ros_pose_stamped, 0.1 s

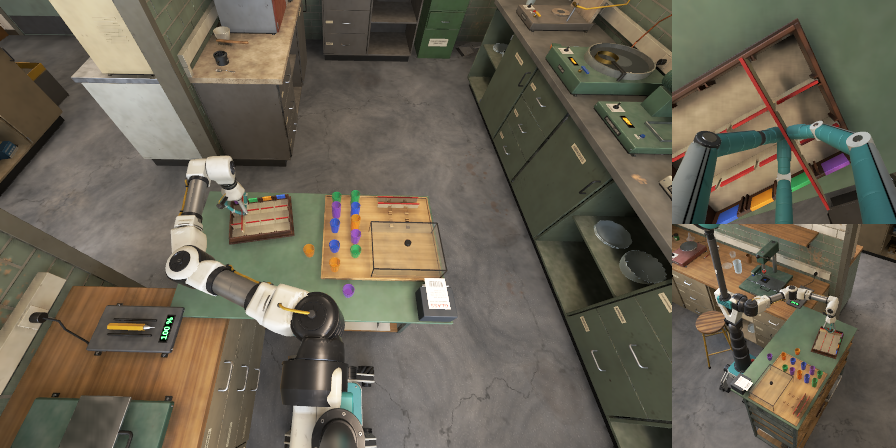R 405 -719 83, 5 -5 -100, 67 -74 7, 0, tips 0 -4 199, 7 5 199, -4 3 199. Base. Head -88 58. Camera -15 -80 1050, 2 -52 -85, -100 -3 0
pose: {position: {x: 0.4049, y: -0.7190, z: 0.0828}, orientation: {x: 0.932, y: 0.362, z: 0.015, w: 0.031}}
gripper: {position: 0.0000}
thumb: {thumb_x: 0.0000, thumb_y: -0.0040, thumb_z: 0.1986}
index: {index_x: 0.0070, index_y: 0.0048, index_z: 0.1993}
middle: {middle_x: -0.0044, middle_y: 0.0027, middle_z: 0.1987}
base: {forward: 0.0000, left: 0.0000, turn_left: 0.000}
head: {pan: -1.537, tilt: 1.013}

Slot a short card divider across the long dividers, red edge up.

pose: {position: {x: 0.4044, y: -0.7183, z: 0.0761}, orientation: {x: 0.930, y: 0.365, z: 0.020, w: 0.032}}
gripper: {position: 0.0161}
thumb: {thumb_x: 0.0000, thumb_y: 0.0101, thumb_z: 0.1928}
index: {index_x: -0.0134, index_y: -0.0081, index_z: 0.1899}
middle: {middle_x: 0.0140, middle_y: -0.0083, middle_z: 0.1897}
base: {forward: 0.0001, left: 0.0000, turn_left: 0.000}
head: {pan: -1.536, tilt: 1.013}
